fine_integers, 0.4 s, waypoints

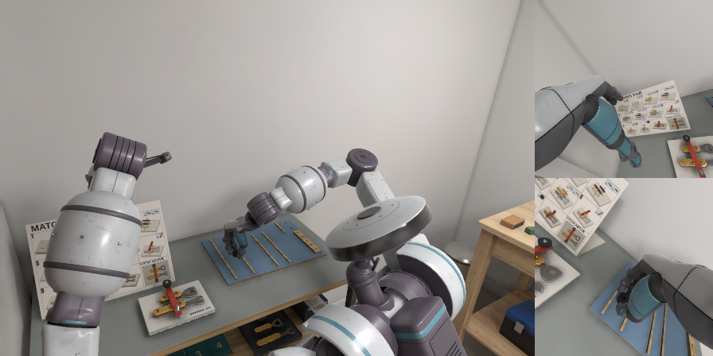R 667 -4 120, 1 -1 -100, 100 -7 1, 20, tips 22 37 153, 34 78 154, 9 78 154. L 659 397 449, 24 -8 -97, -97 -4 -24, 119, tips 22 14 152, 30 -130 154, 6 -130 154. Base. Camera -164 690 884, 64 -65 -40, -70 -71 3
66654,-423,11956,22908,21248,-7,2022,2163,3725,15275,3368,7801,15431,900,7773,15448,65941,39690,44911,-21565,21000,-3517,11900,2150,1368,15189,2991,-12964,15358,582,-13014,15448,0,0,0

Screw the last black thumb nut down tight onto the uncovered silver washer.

65865,4753,13183,17548,25932,74,531,2265,5363,14797,3226,6951,15139,801,6904,15054,65922,39702,44923,-21565,20998,-3517,11900,2150,1368,15189,2991,-12964,15358,582,-13014,15448,-20,-7,2
